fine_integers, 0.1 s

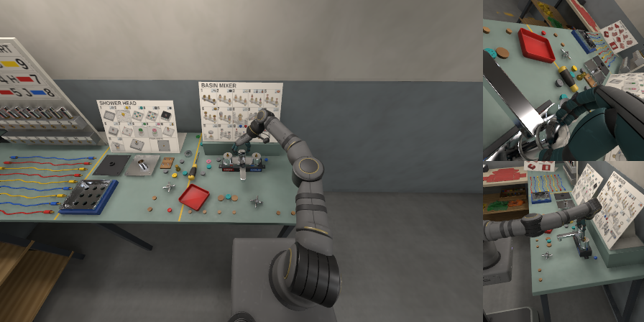R 582 156 923, 1 0 -100, -17 98 0, 42, tips 13 11 104, 20 66 105, 5 66 105. Base. Head 0 50. Camera 17 159 1527, 64 0 -77, 0 -100 0
58169,15563,92281,-2732,31231,25,4230,1263,1150,10423,2020,6633,10512,536,6647,10549,0,0,0,-11,8729

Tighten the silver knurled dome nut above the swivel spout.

58195,15547,92244,-2702,31267,-5,4260,1271,1156,10424,2020,6613,10510,538,6630,10545,2,-8,3,-13,8730
